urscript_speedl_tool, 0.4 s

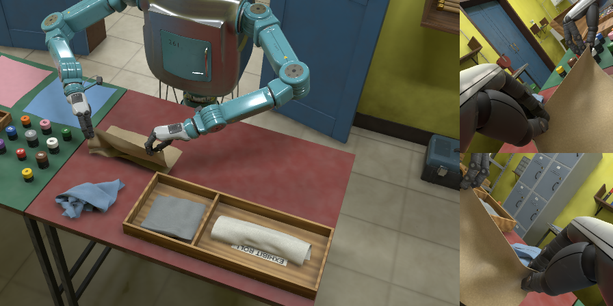R -385 1168 1235, 25 88 -41, 18 -46 -87, 0, tips 13 39 126, 19 49 125, 5 49 126. L -171 1154 1157, -46 89 -2, 85 44 29, 0, tips 14 -46 122, 20 -53 125, 4 -55 125. Base. Camera 2025, 4 70 71, 100 -6 0

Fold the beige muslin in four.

speedl(in_tool([-0.019, 0.059, -0.031, 0.21, 0.08, 0.12]), a=5) # right
rq_move(255) # right
set_thumb([0.000, 0.000, 0.000]) # right
set_index([0.000, 0.000, 0.000]) # right
set_middle([0.000, 0.000, 0.000]) # right
speedl(in_tool([-0.033, -0.048, -0.036, -0.25, 0.10, -0.08]), a=5) # left
rq_move(255) # left
set_thumb([0.000, 0.000, 0.000]) # left
set_index([0.000, 0.000, 0.000]) # left
set_middle([0.000, 0.000, 0.000]) # left
set_base([0.000, 0.000, 0.000])
